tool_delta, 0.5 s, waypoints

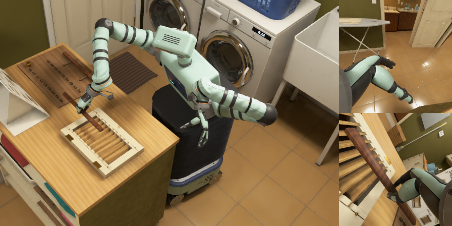R -272 1420 1263, -18 97 19, -71 1 -70, 7, tips 13 26 104, 13 53 105, 5 38 52. L 208 1250 1011, -59 69 -41, -73 -25 63, 81, tips 13 10 103, 18 -89 104, 3 -89 105. Base. Camera 1505, 7 74 67, 100 -10 0

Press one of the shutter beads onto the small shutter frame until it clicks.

R605563473499500499493t501511497i501490497m500500501 L500500500500500500500 B500500500
